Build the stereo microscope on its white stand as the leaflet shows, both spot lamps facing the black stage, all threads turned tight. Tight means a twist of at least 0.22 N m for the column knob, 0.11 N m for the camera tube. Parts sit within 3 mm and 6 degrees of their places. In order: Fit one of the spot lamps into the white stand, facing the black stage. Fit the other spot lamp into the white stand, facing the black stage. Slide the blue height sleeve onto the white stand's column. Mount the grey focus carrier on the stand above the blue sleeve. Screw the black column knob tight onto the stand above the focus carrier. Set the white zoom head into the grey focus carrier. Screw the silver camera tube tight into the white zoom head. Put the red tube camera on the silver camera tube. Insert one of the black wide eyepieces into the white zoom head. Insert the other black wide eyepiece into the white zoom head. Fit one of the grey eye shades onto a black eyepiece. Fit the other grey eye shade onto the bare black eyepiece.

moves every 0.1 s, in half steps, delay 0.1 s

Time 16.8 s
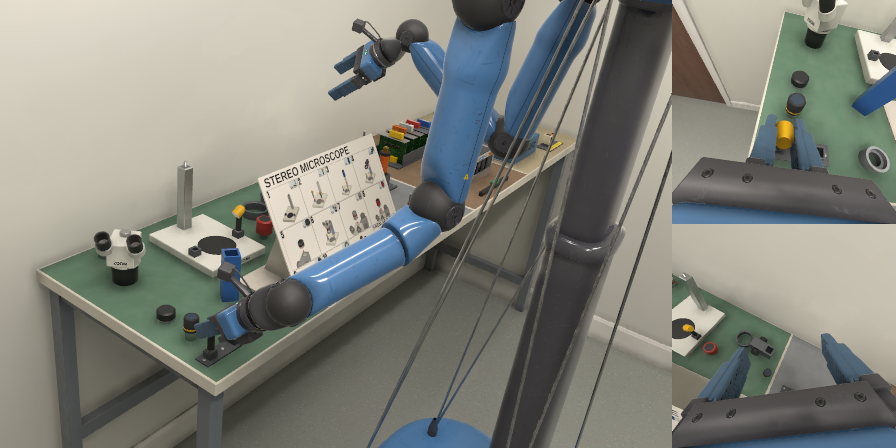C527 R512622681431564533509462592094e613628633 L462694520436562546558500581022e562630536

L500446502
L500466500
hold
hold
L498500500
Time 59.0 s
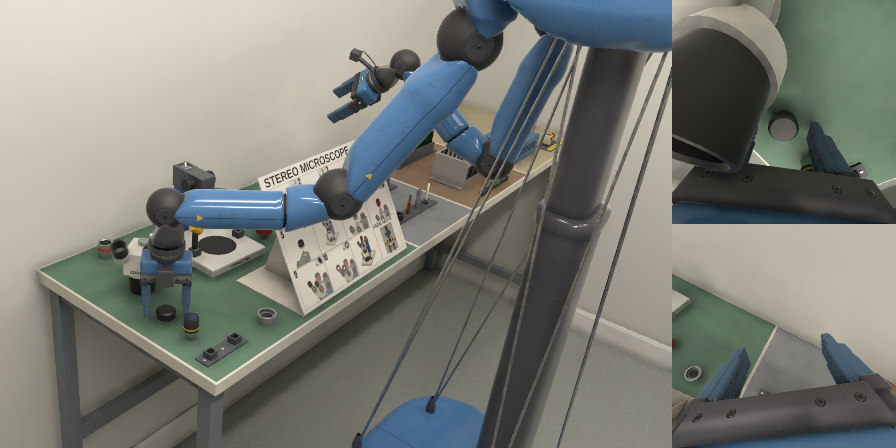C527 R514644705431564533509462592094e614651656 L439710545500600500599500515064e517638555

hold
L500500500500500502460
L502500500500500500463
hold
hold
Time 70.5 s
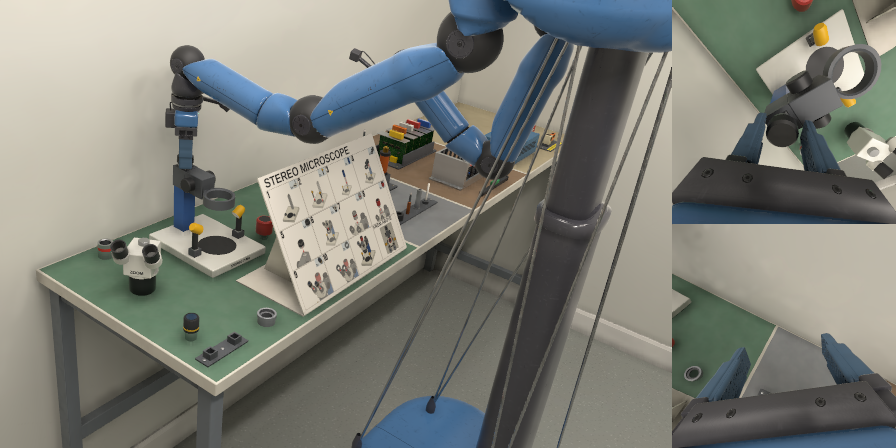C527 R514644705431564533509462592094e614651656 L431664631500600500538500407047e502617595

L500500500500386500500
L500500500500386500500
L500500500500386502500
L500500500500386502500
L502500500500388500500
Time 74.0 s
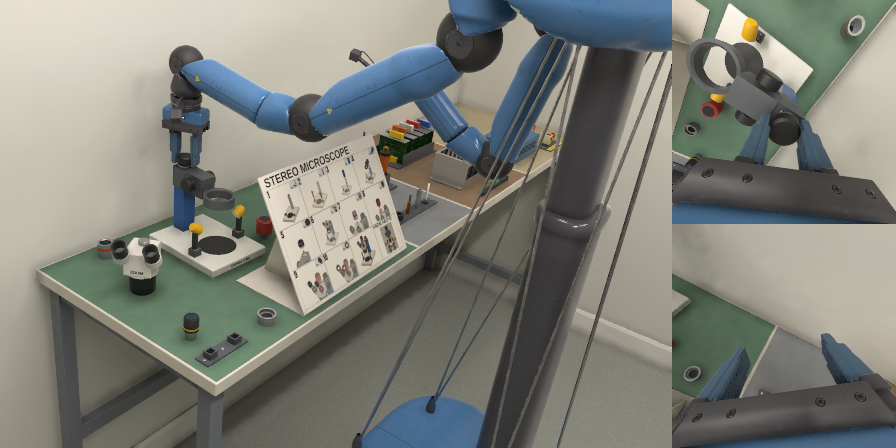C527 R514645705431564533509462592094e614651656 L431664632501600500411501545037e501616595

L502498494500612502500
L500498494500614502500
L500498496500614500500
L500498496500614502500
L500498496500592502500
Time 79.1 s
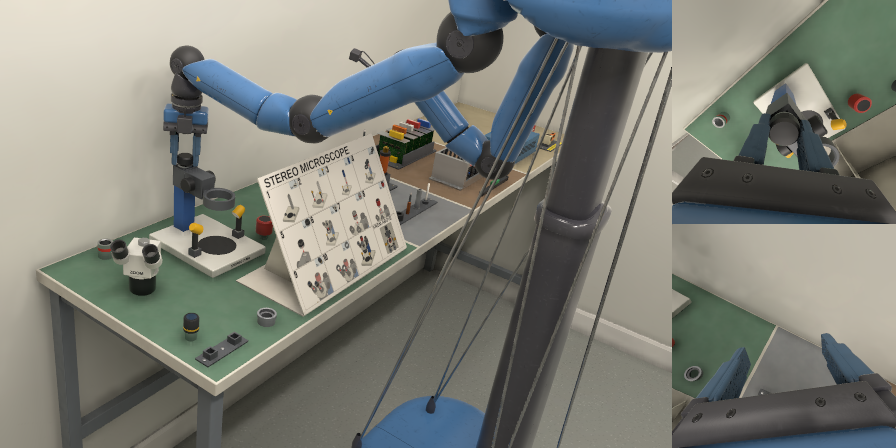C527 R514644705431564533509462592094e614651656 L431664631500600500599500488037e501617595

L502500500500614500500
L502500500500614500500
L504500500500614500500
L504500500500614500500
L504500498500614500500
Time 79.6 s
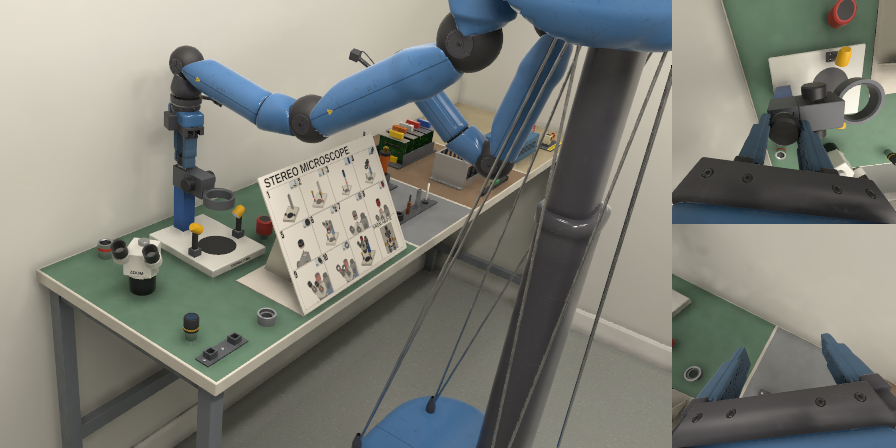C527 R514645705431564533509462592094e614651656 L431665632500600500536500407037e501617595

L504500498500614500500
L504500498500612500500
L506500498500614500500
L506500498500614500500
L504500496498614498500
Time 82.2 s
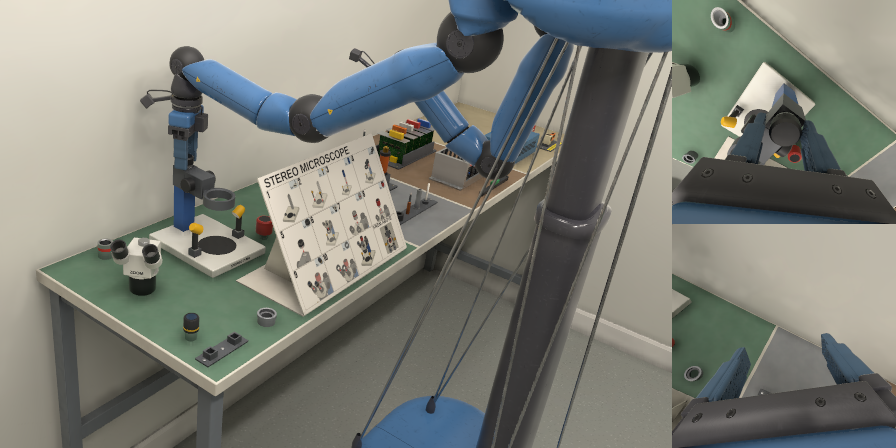C527 R514644705431564533509462592094e614651656 L431665631500600500518500598047e501616595

L500498500500494500500
L500498500500456500500
L500498500500412500500
L502500500500392500500
L502500500500386500500
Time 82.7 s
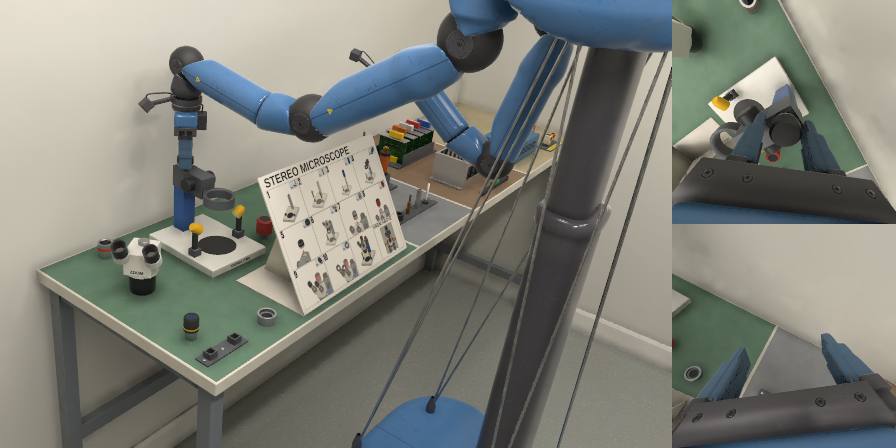C527 R514644705431564533509462592094e614651656 L431665631501600500464500593047e501616595

L500500500500386500500
L500498500500386500500
L500498500500386500500
L500500500500386500500
L500500500500388500500
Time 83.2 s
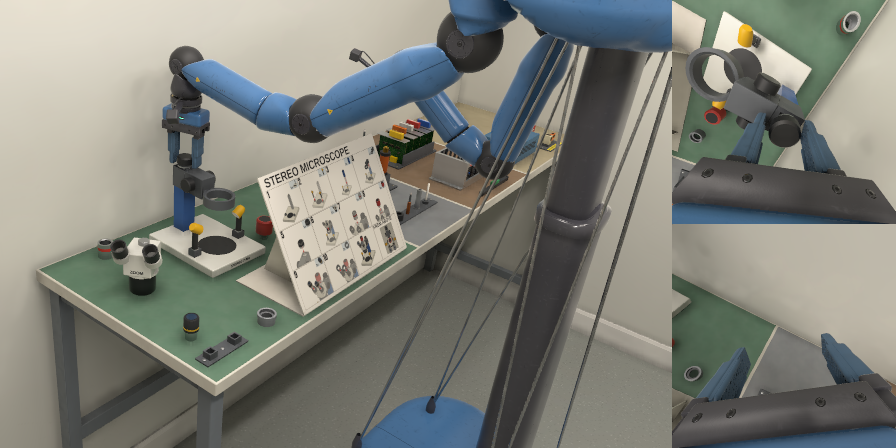C527 R514644705431564533509462592094e614651656 L431665631501600500401500511047e501616595

L502500500500386500500
L502498500500386500500
L500498500500386500500
L500498500500388500500
L500500500500386500500
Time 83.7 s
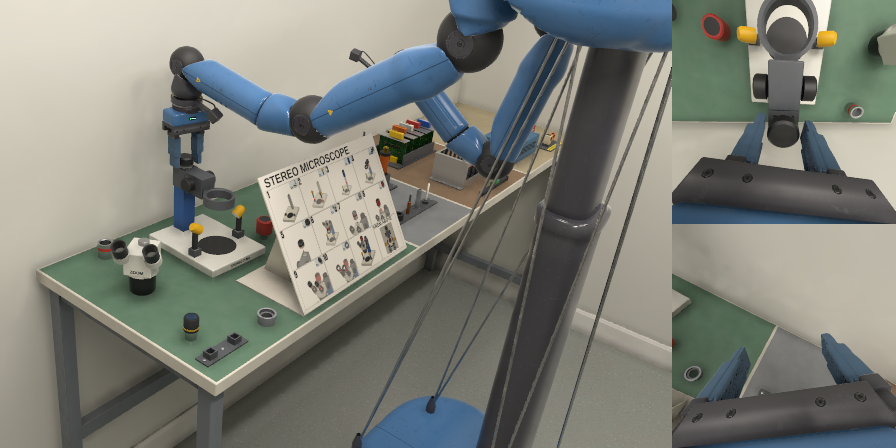C527 R514644705431564533509462592094e614651656 L431665631500600500444500417047e501617595

L500500500500386500500
L500500500500386500500
L500498500500388500500
L500498500500386500500
L500500500500386500500
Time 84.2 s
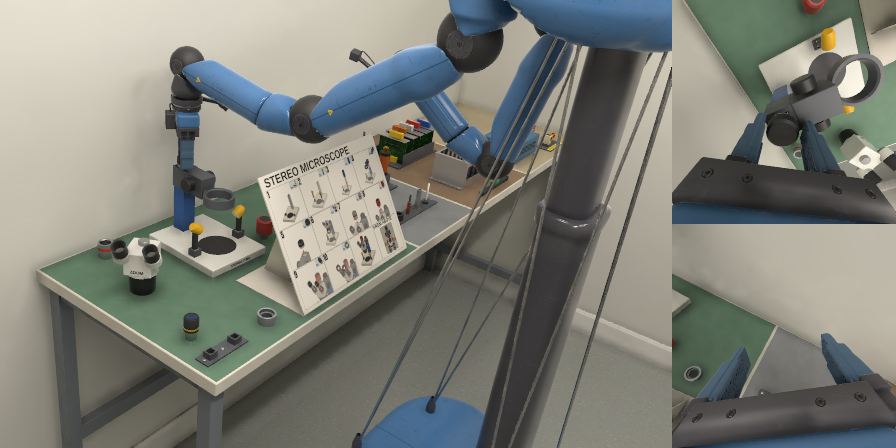C527 R514644705431564533509462592094e614651656 L431665631500600500548500412047e501617595

L500500500500388500500
L500500500500386502500
L502500500500386502500
L502500500500386500500
L500498498500386500500
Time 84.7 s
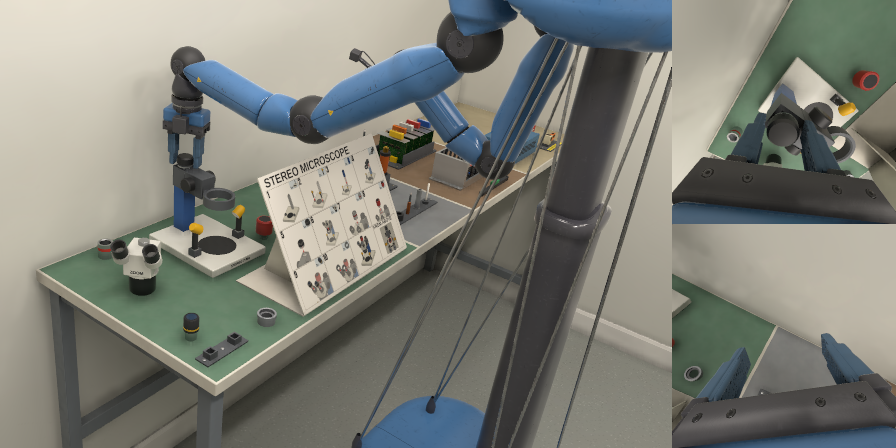C527 R514644705431564533509462592094e614651656 L431665631500600499600500502047e502617595

L500498498500386500500
L500500500500392500460
L500500500500430500460
L500498500500474502460
hold
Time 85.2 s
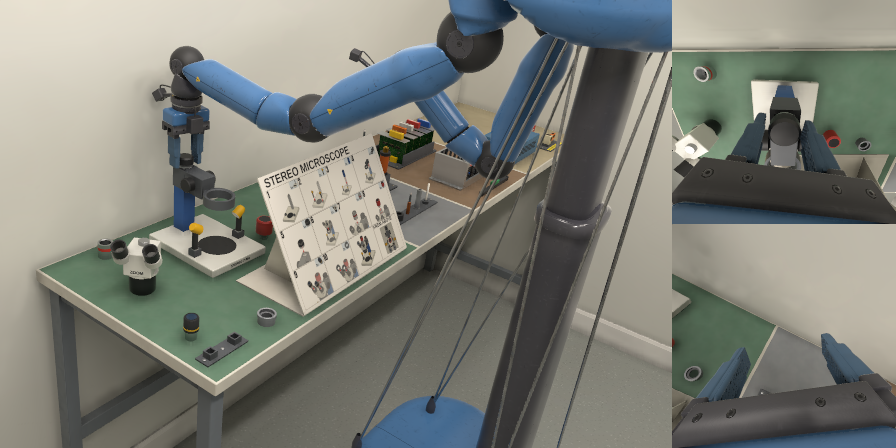C527 R514644705431564533509462592094e614651656 L431665631500600499572501570043e501617595

L502500500500500500460
L500500498500500500490
L500500498500506500490
L500500498500544500490
L500500500500588500500
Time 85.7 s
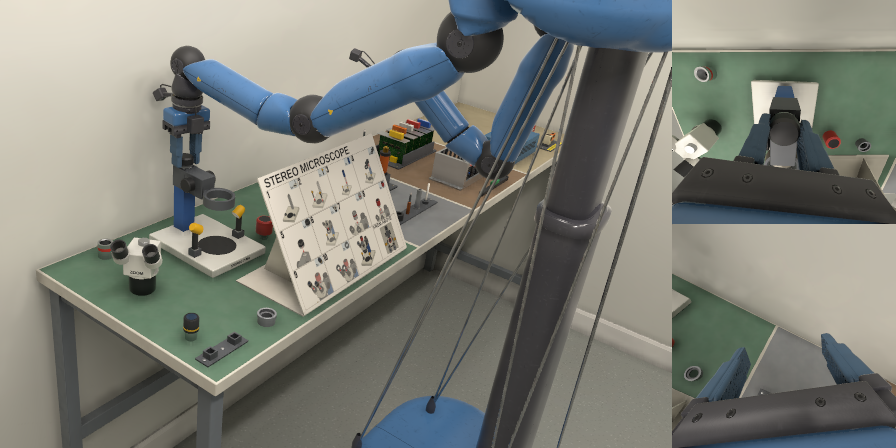C527 R514644705431564533509462592094e614651656 L431665631499600500581501559037e502617595

L500500500500610500500
L502500500500614500500
L502500500500612500500
L502500500500614500500
L502500500500614500500
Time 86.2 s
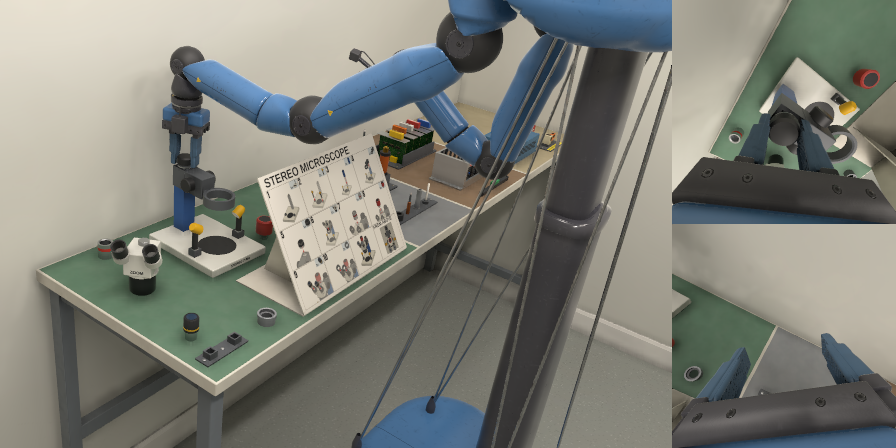C527 R514645705431564533509462592094e614651656 L431665631499600500590501457037e502617595

L502500500500614500500
L504500500498614500500
L504500498498614500500
L504500498500614500500
L504500498500614498500
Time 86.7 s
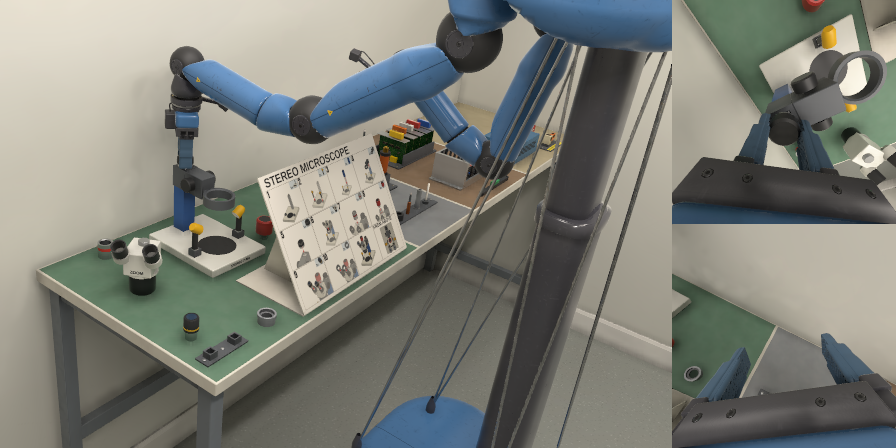C527 R514645705431564533509462592094e614651656 L431665632499600501504501400037e502617595

L504500498498614498500
L504500498498614500500
L504500498498612500500
L504500496498614500500
L504500496498614500500
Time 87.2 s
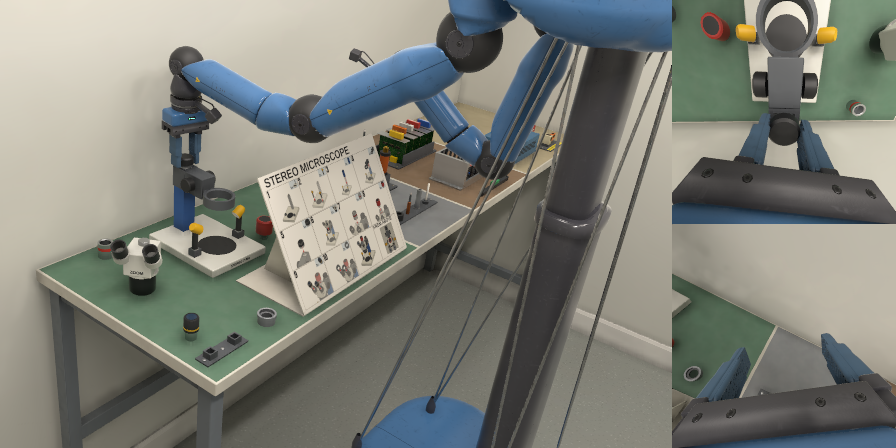C527 R514645705431564533509462592094e614651656 L431665632500600501413501450037e501616595

L504500496498614500500
L504500496498614500500
L502500496498614500500
L502500496498614500500
L502500496500614502500
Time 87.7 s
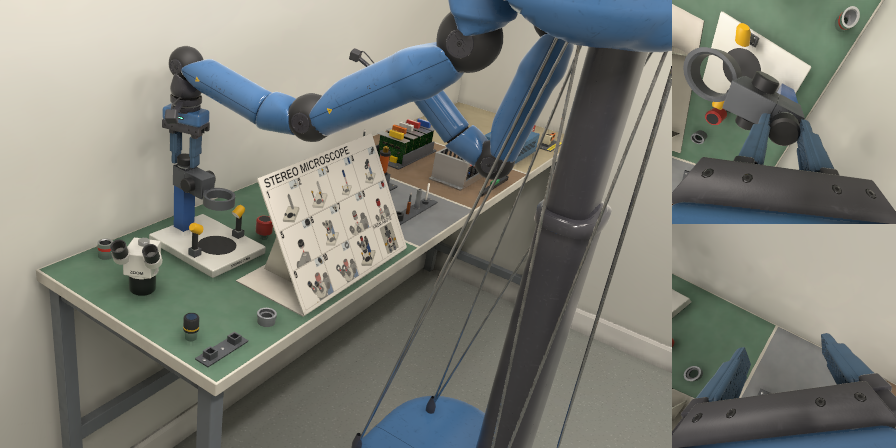C527 R514644705431564533509462592094e614651656 L431665632501600500416501554037e501616595

L502500496500614500500
L502500496500614500500
L500500496500612500500
L500500496500608500500
L500500496500570500500
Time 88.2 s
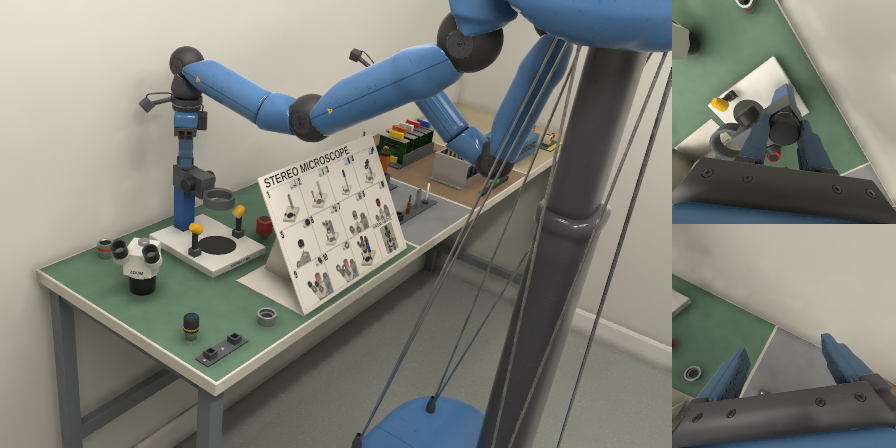C527 R514644705431564533509462592094e614651656 L431665632501600500506500600037e501616595

L500500496500526500500
hold
hold
L500500498500498500510
hold
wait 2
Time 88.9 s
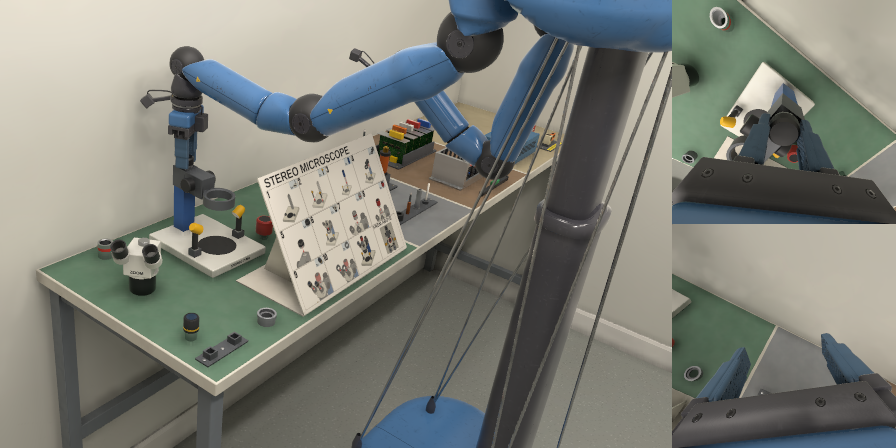C527 R514644705431564533509462592094e614651656 L431665632500600500518500598042e501616595

hold
hold
L500498500500478500500
L502498500500434500500
L502500500500400500500
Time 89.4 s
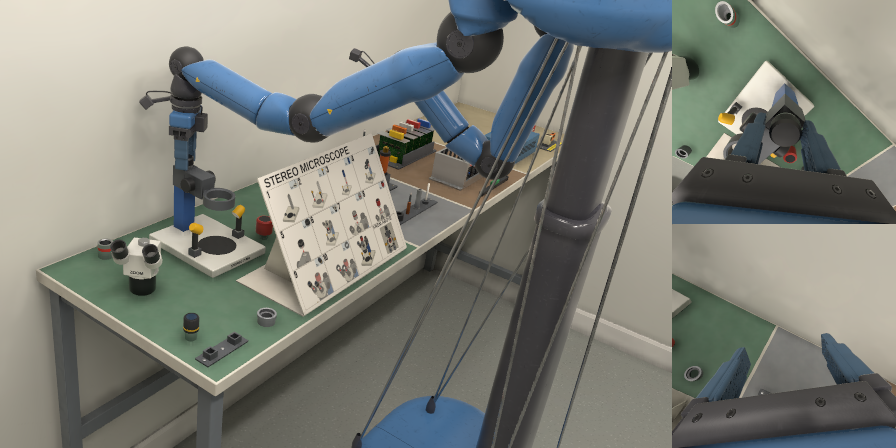C527 R514644705431564533509462592094e614651656 L431665631501600500494500600047e501616595

L500500500500388500500
L500500500500386500500
L500498500500386500500
L500498500500386500500
L500500500500386500500
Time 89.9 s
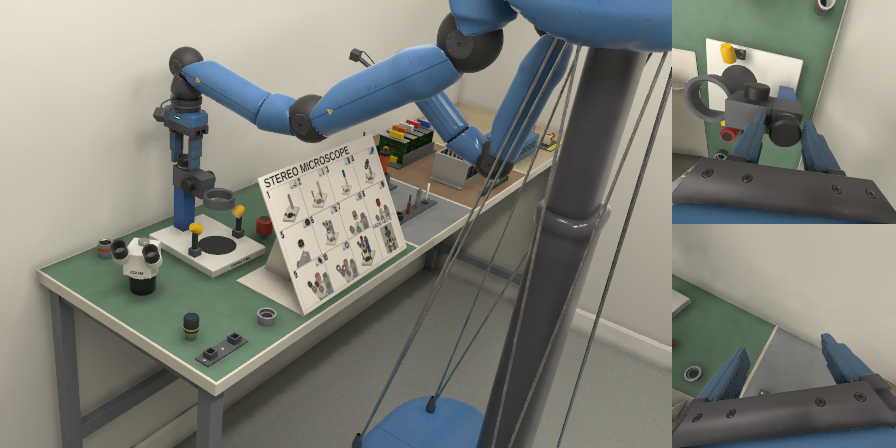C527 R514644705431564533509462592094e614651656 L431665631501600500409500542047e501616595

L502500500500386500500
L502500500500386500500
L500498500500386500500
L500498500500386500500
L500498500500388500500
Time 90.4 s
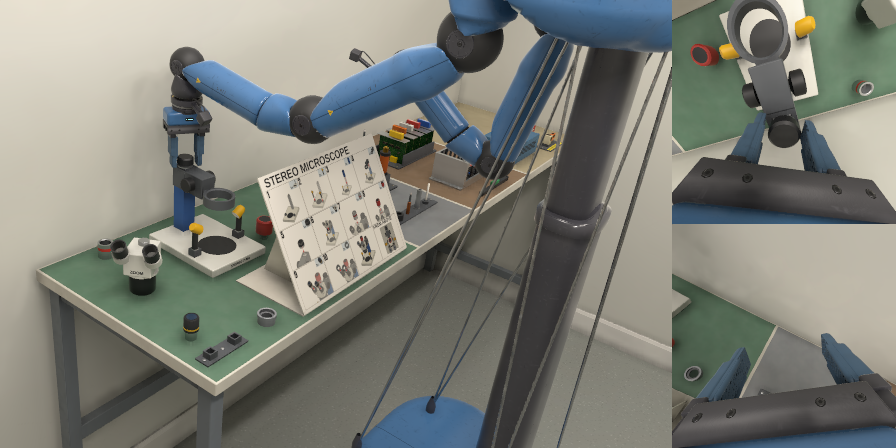C527 R514644705431564533509462592094e614651656 L431665631500600500421500438047e502617595

L500500500500388500500
L500500500500386500500
L500500500500386500500
L500498500500388500500
L500498500500388500500
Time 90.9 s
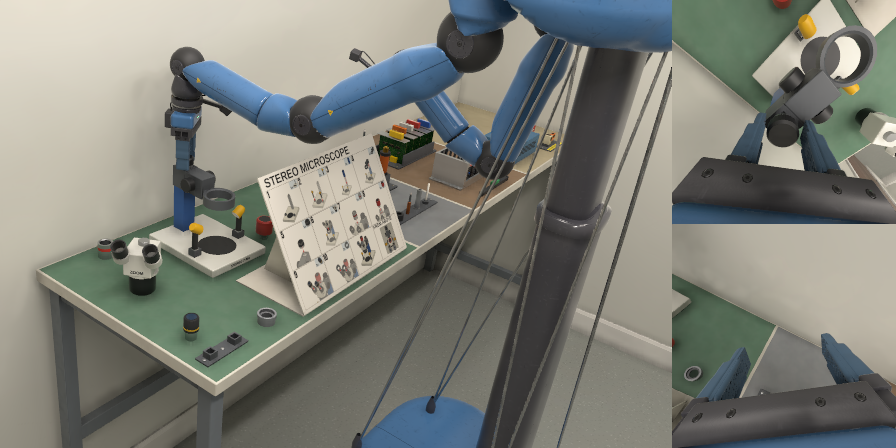C527 R514644705431564533509462592094e614651656 L431665631500600500517500402047e502617595

L500500500502386500500
L500500500502386500500
L502500498500386500500
L502498498500386500500
L500500500500388500500
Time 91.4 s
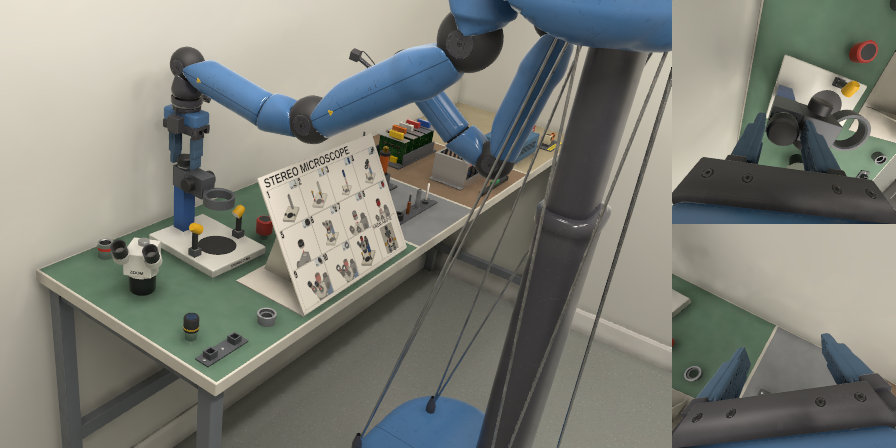C527 R514644705431564533509462592094e614651656 L431665631500600500596500470047e502617595

L500500500500388500500
L500498500500386500500
L500498500500386500500
L500498500500408500482
L502500500500454500500
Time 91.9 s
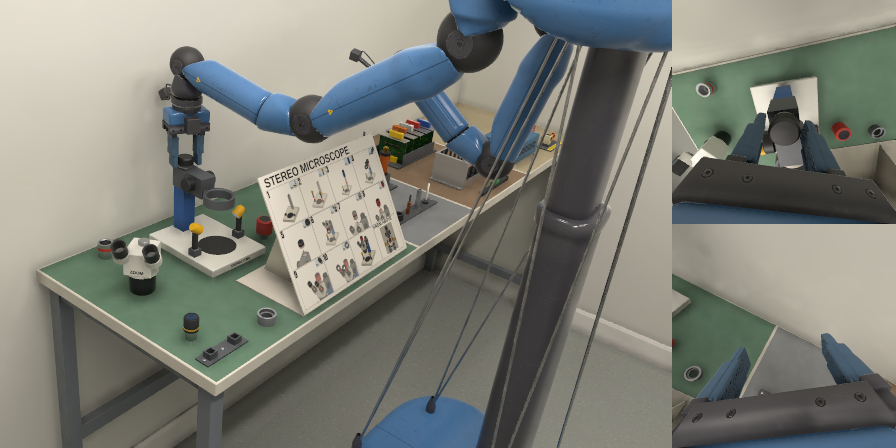C527 R514644705431564533509462592094e614651656 L431665631500600500575500566047e501617595

hold
hold
hold
hold
L500500500500522500500
L500500500500568500490
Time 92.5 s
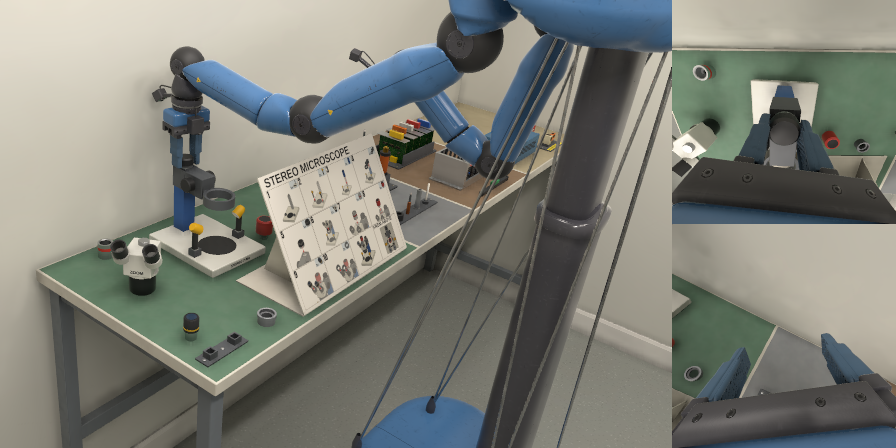C527 R514644705431564533509462592094e614651656 L431665631500600500573500568037e502617595

L500500500500604500500
L500500500500616500500
L500500500500616500500
L502500500500616500500
L502500500500616500500
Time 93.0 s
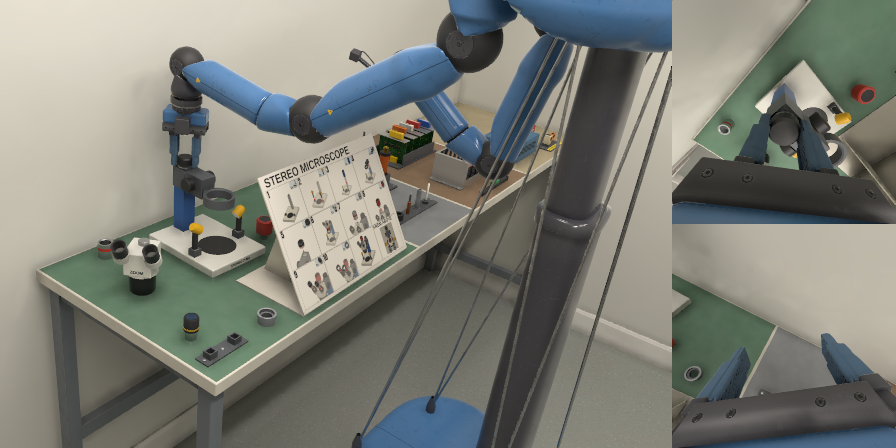C527 R514644705431564533509462592094e614651656 L431665631500600500597500476037e501617595

L504500500500616500500
L504500500500616500500
L504500500500616500500
L504500500500616500500
L506500500500616500500
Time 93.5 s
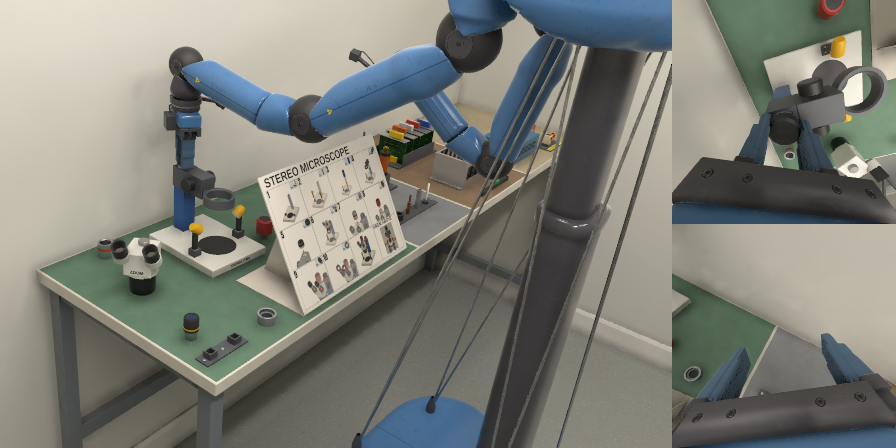C527 R514645705431564533509462592094e614651656 L431665632500600500521500402037e501616595

L506500498500616500500
L506500498500618498500
L506500496500618498500
L506500496500616498500
L506500496498616500500
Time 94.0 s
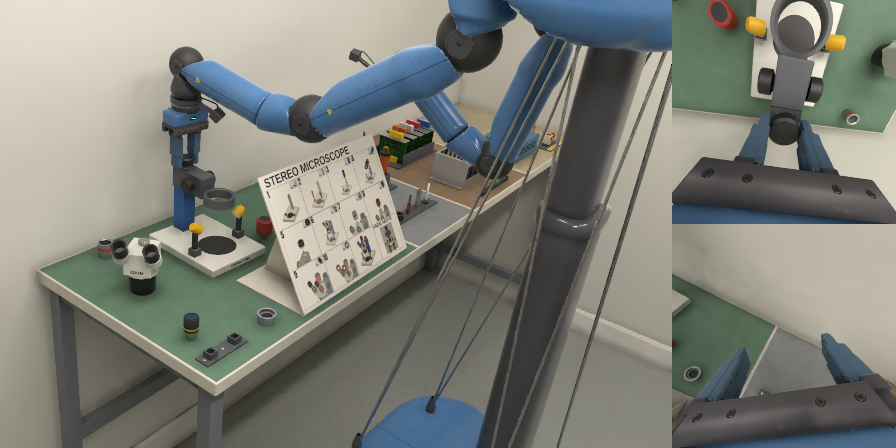C527 R514645705431564533509462592094e614651656 L431665632500600501422500438037e501617595

L504500496498616500500
L504500494498616498500
L504500494498616500500
L502500494498616500500
L502500494498616500500
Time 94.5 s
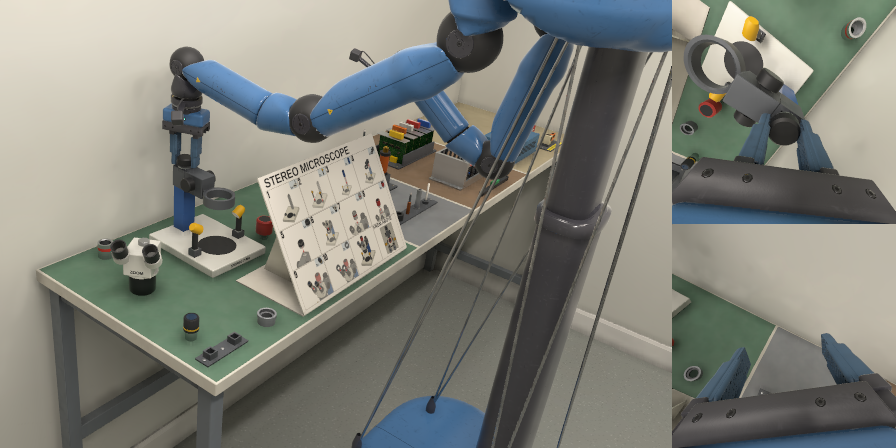C527 R514645705431564533509462592094e614651656 L431665632500600500410500543037e501617595

L502500494498606500500
L500500494498586500500
L500500496498572500500
L500500496500568500500
L502500496500568498500
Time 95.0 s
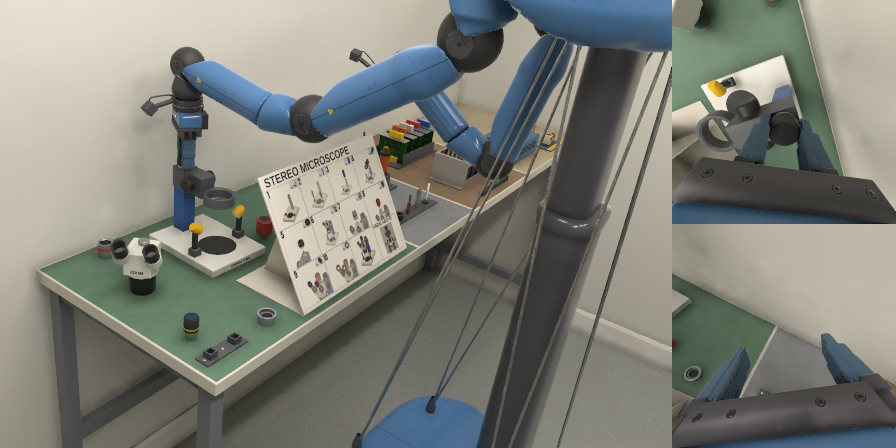C527 R514644705431564533509462592094e614651656 L431665632500600500473500596037e501617595

L502500496498568498500
L502500496498556500500
L504500496500530500500
L502500496500510500500
L502500496
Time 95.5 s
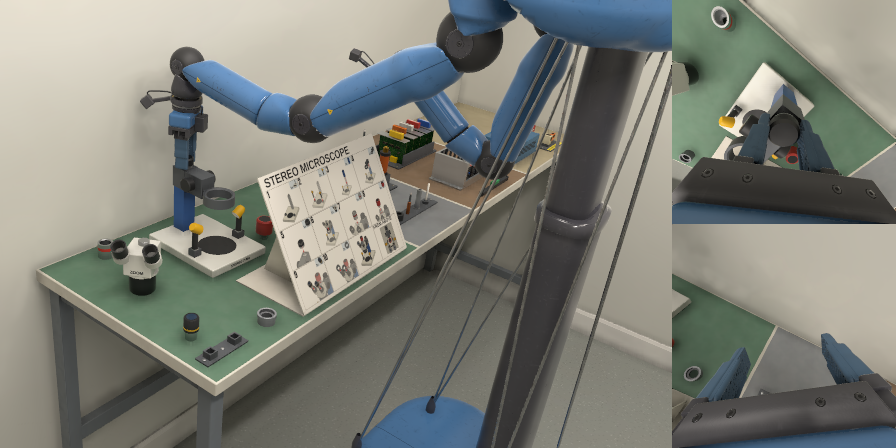C527 R514645705431564533509462592094e614651656 L431665632500600500517500599037e501617595

hold
L502500498500502500514
hold
hold
hold
L500498498
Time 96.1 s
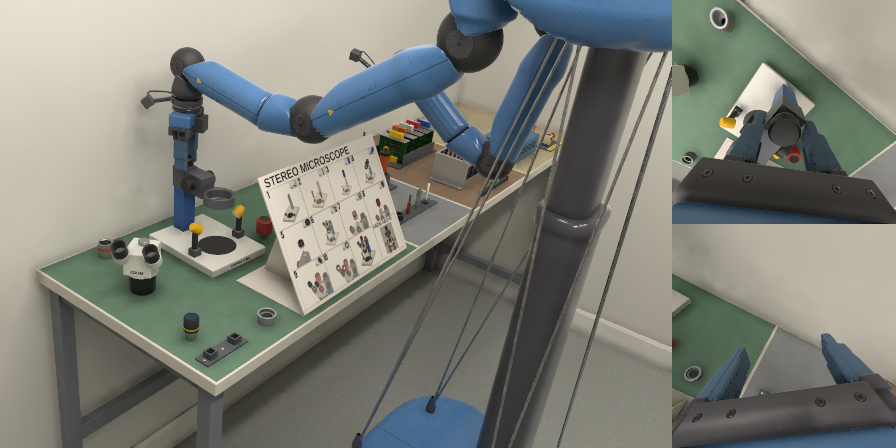C527 R514644705431564533509462592094e614651656 L431665631500600500518500598051e502617595

hold
hold
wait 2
L502470498
L502446496500494498500
L500454490502464498500
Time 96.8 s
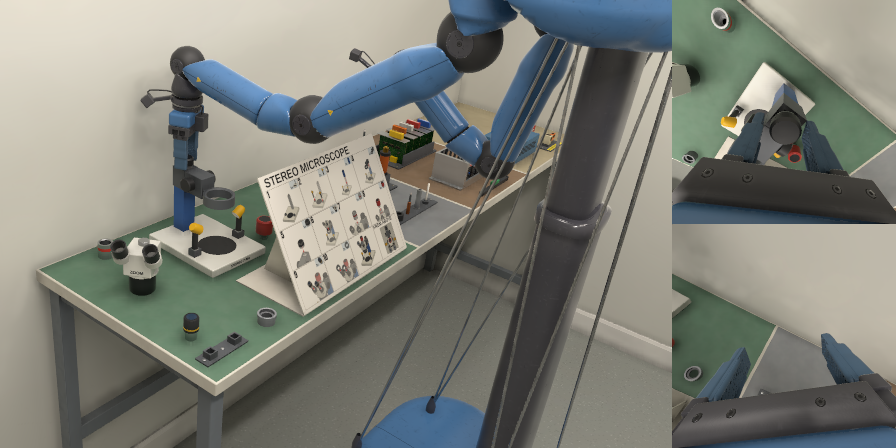C527 R514644705431564533509462592094e614651656 L431661631500600500517500598051e501616595

L499478480504434496500
L499496474506422494500
L499506470504418494500
L499512470504418492500
L499510472504418492500
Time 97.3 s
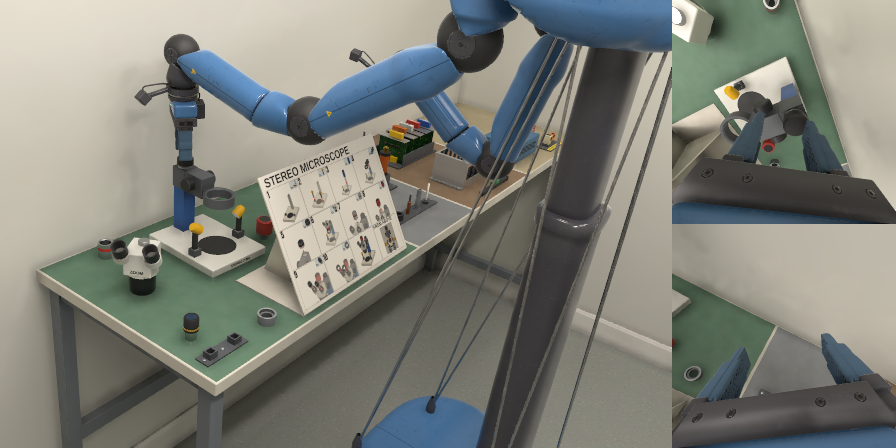C527 R514644705431564533509462592094e614651656 L431658625503600504454498589051e500618590

L499510472504418490500
L499510472504418490500
L499510470504418490500
L499510470502418488500
L499510472501418486500
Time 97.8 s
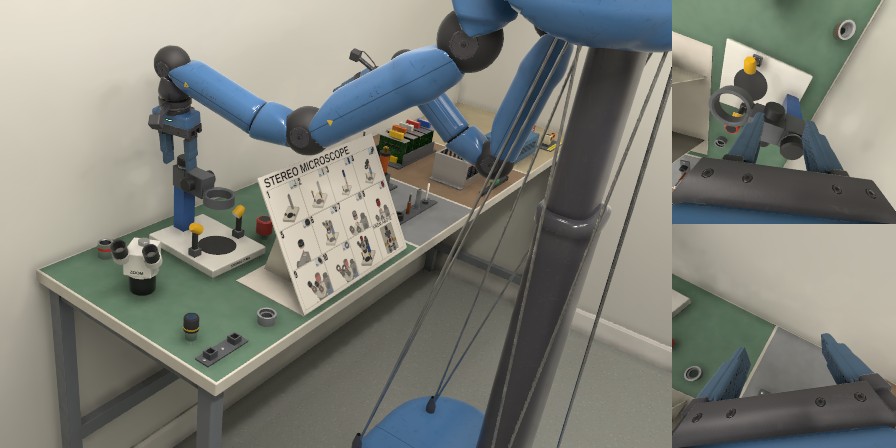C527 R514644705431564533509462592094e614651656 L430661617506599512404502530051e500621584

L499510472501418486535
L499510472501420486500
L497510470501418486500
L497508472501418484500
L497508470501418484500
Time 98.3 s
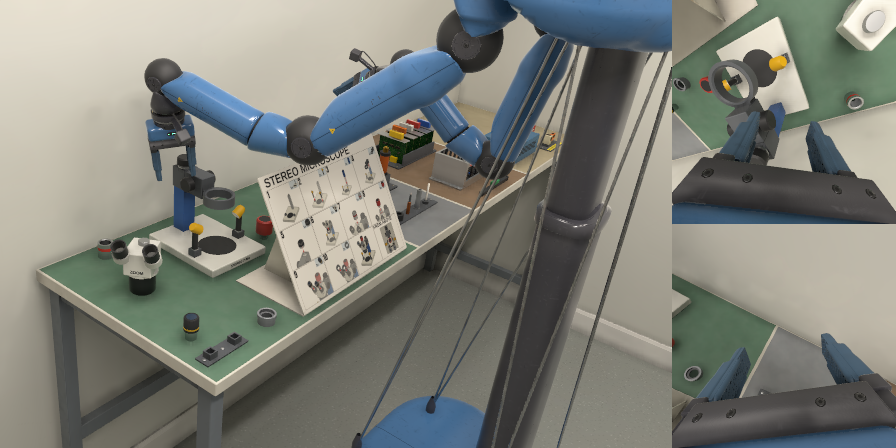C527 R514644705431564533509462592094e614651656 L430664609508598519413516453076e501623578

L497510472501420482500
L497510472501420480500
L497508472501420480500
L495508470501420480500
L497508472501420478500
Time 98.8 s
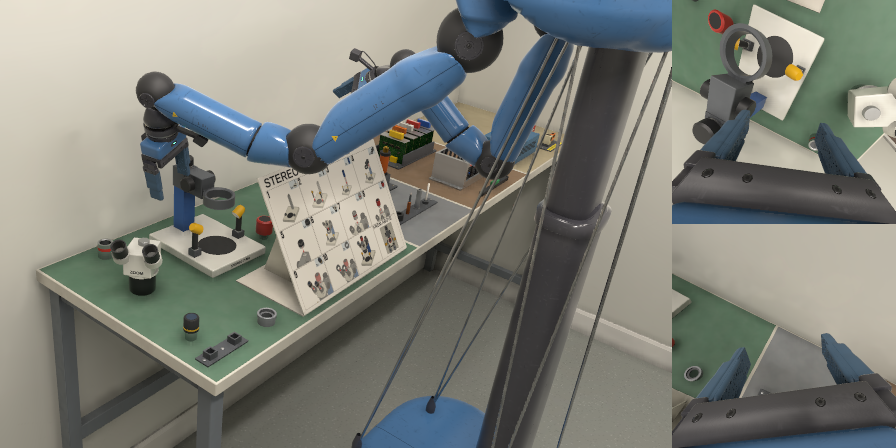C527 R514644705431564533509462592094e614651656 L429666601508596526474528407086e501625572

L497510472501420478500
L495510470501422476500
L495508470503422476500
L495506472503422476500
L495508472503420474500
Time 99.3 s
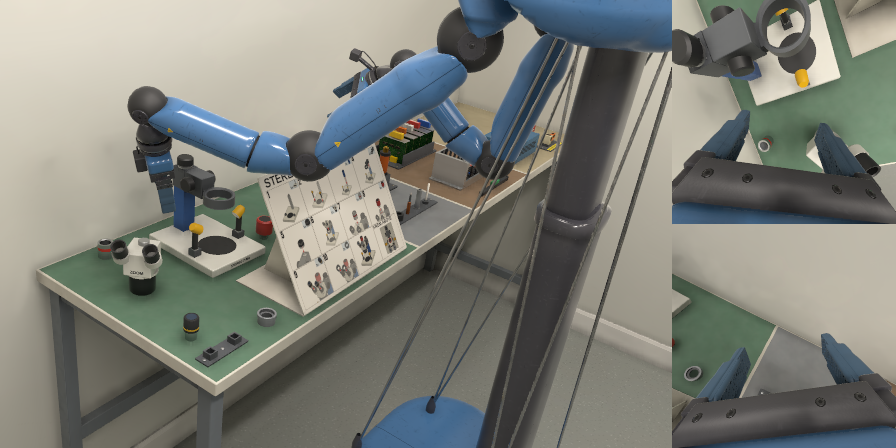C527 R514644705431564533509462592094e614651656 L427669593506594534551526418086e502626566

L493508470503420472500
L493508472503422472500
L493508470503424472500
L493510466505430472500
L488516438503452482500
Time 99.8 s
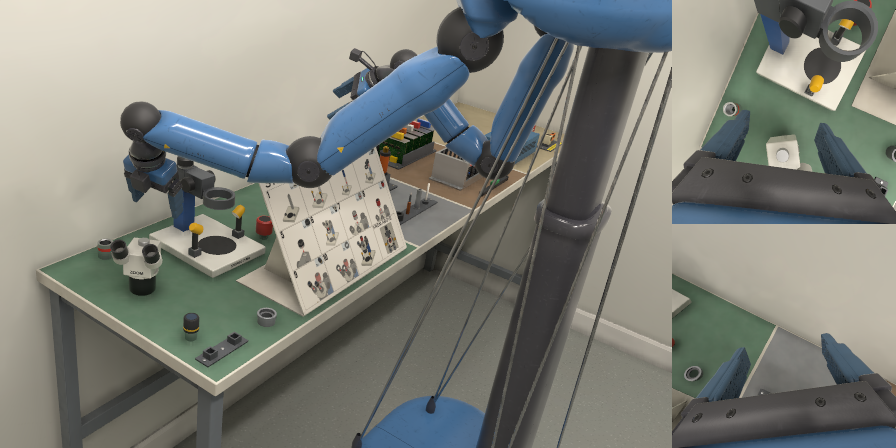C527 R514644705431564533509462592094e614651656 L425671585504591540597506477086e502627561

L481522415502480492500
L483520419500494498500
L488514440
L495508470
hold
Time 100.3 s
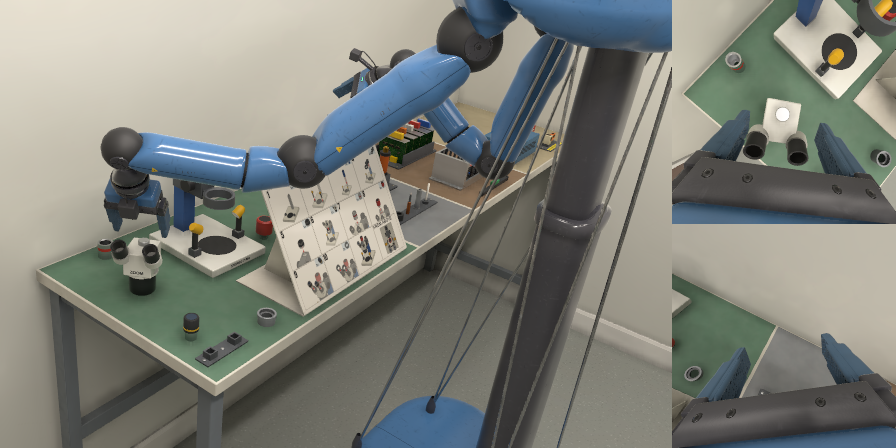C527 R514644705431564533509462592094e614651656 L421676567503591542600500493086e499622552

hold
hold
hold
L500500498
L498500498
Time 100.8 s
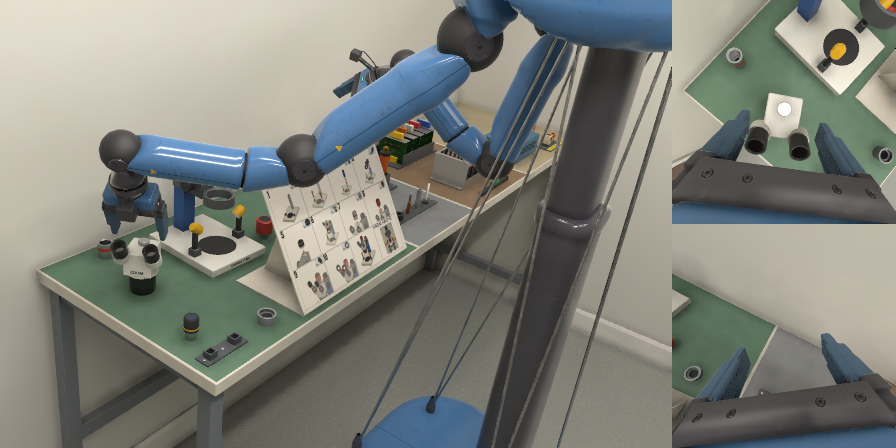C527 R514644705431564533509462592094e614651656 L421676567503591542600500493086e499622553

L498500498
hold
hold
L502518510
L503540520
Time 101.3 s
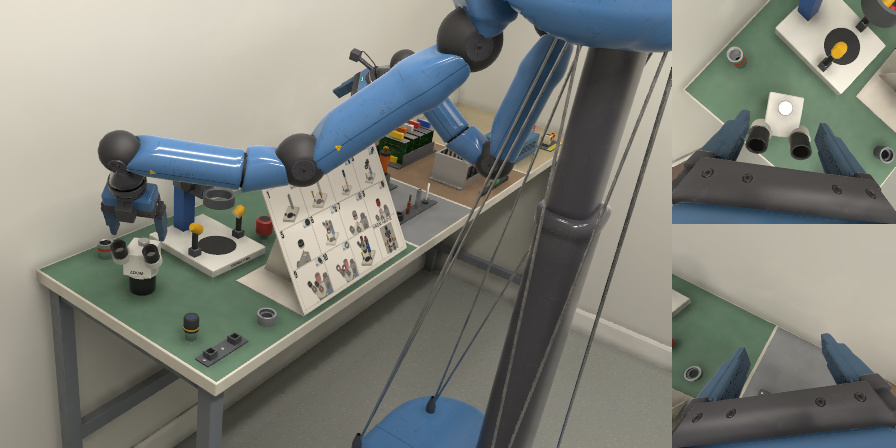C527 R514644705431564533509462592094e614651656 L421678567503591542600500493086e499622553

L503548524502502500500
L503544522
L501538518500500500500
L501532516500500500460
L500518510500500500460
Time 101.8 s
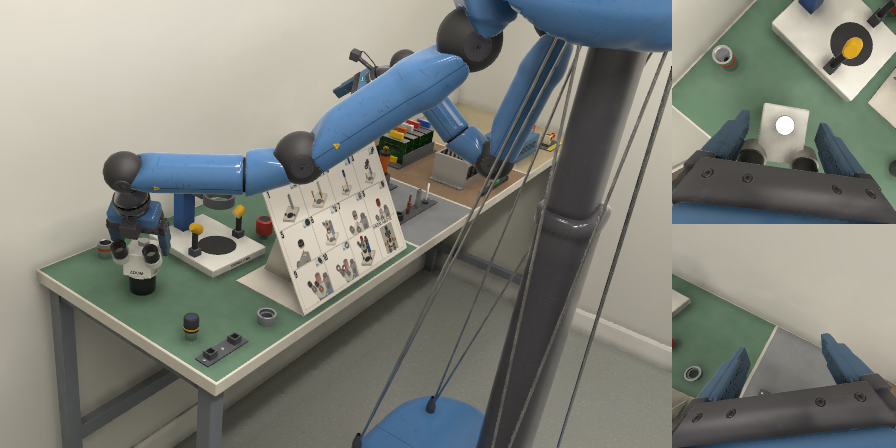C527 R514644705431564533509462592094e614651656 L421690573504590542600500492086e498621555

L502508504500500500460
hold
L500500500500500500460
L500500500500500500460
L502502500500500500460
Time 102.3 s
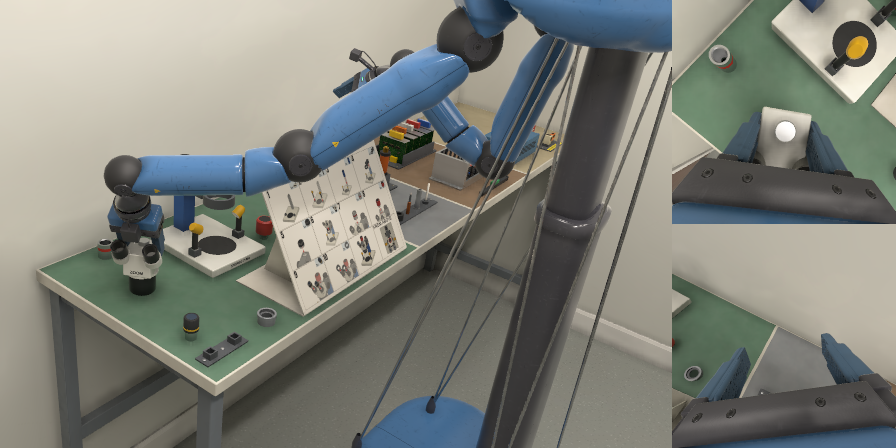C527 R514644705431564533509462592094e614651656 L422691573504590542600500492058e497621555

L502502500500500500490
L502502500500500500490
L502502500500500500490
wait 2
L502484500500498500500
L502462500
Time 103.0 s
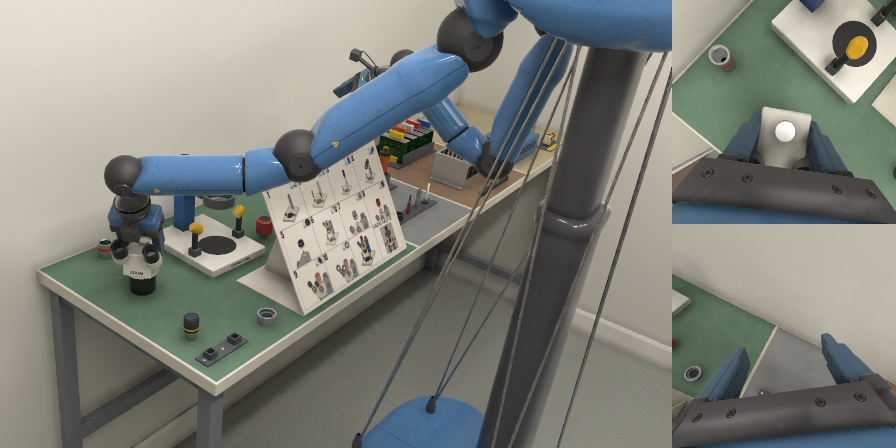C527 R514645705431564533509462592094e614651656 L422690573504590542600499492058e498622555

L504432508
L515408515498498502500
L531400531498488502500
L542400546500476502500
L548406556502458500500
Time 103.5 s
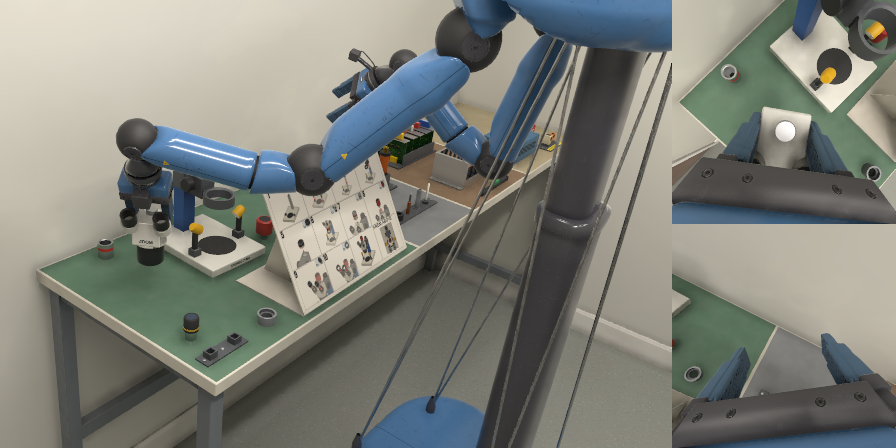C527 R513644705431564533509462592094e614651656 L428669580499591541600500503058e507631559

L548410556502442500500
L548414556500434502500
L548416558500434502500
L551430570502434500500
L551448582502436500500
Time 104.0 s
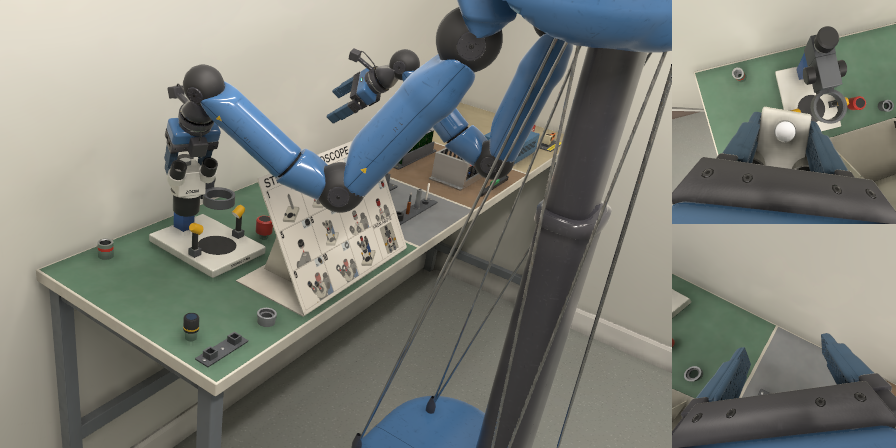C527 R513644705431564533509462592094e614651656 L441648596475591534581500559058e521640568

L547474590500450502500
L543494588500468502500
L532510565502484500500
L519516537
L509512514
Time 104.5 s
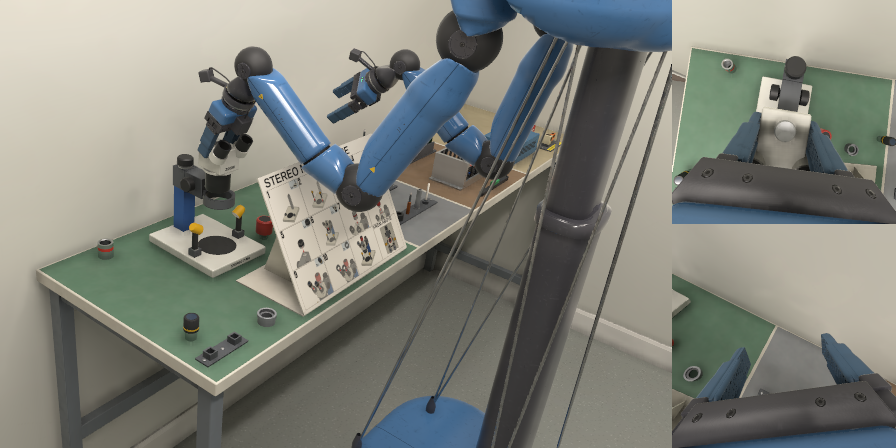C527 R514645705431564533509463592094e614651656 L451649616466591526561500579058e530644576

L504500502
hold
hold
hold
hold
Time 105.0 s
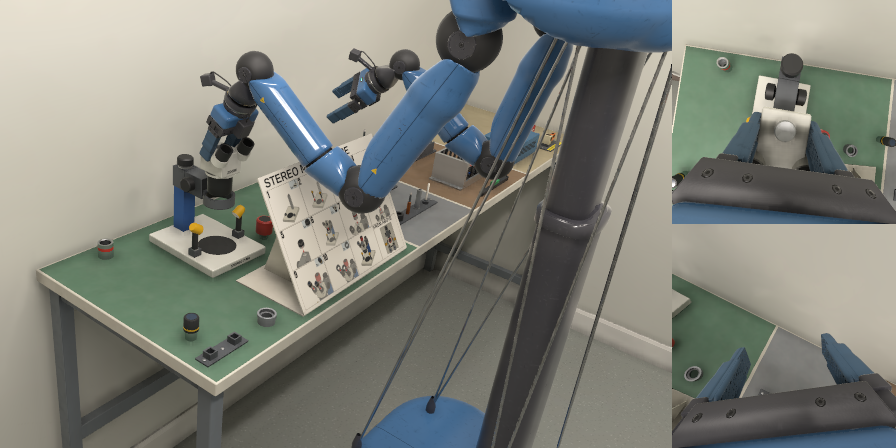C527 R513645705431564533509462592094e614651656 L451650616467591526562500579058e530644576

L504490500
L504490502
hold
hold
L504502498
